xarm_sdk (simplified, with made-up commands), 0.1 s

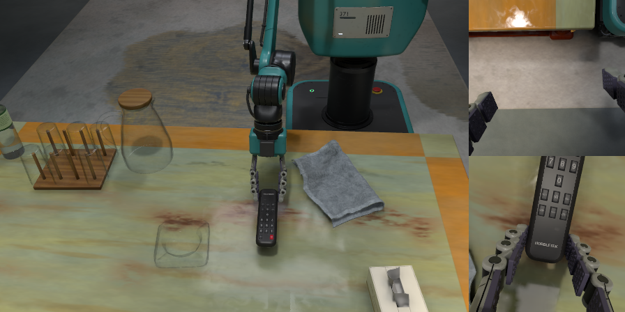R 716 -265 54, 27 0 -96, -1 -100 0, 45. L 521 358 273, 5 -26 -97, -99 -17 0, 116. Camera 1517 -211 845, -76 -12 -64, -11 99 -7
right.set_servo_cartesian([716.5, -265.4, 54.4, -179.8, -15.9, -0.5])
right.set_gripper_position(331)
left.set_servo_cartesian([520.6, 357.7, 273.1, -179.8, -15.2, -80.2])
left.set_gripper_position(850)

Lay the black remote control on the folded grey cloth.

right.set_servo_cartesian([686.6, -214.0, 68.8, -179.8, -15.8, -2.3])
right.set_gripper_position(218)
left.set_servo_cartesian([520.6, 357.9, 273.0, -179.8, -15.2, -80.2])
